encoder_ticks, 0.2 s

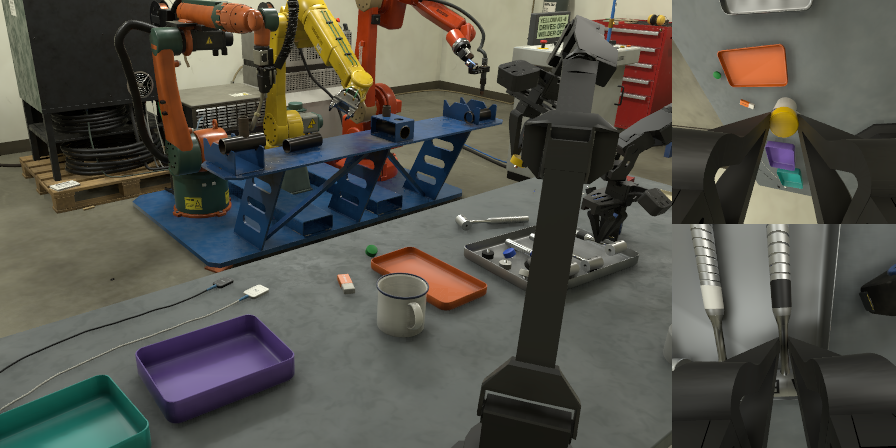R joints 47 -1 129 -5 51 -117, 274 -262 44, 8 -2 -100, -22 -98 0, 7. L joints 66 22 48 -21 112 131, 297 95 293, 27 19 -94, -92 32 -20, 23. Camera -165 997 582, 64 -66 -39, -72 -70 1
2582,2032,3514,1989,2623,716,7,2803,2303,2591,1811,3327,3539,23

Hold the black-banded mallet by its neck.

2590,2017,3470,2031,2680,767,0,2803,2303,2591,1811,3327,3539,13
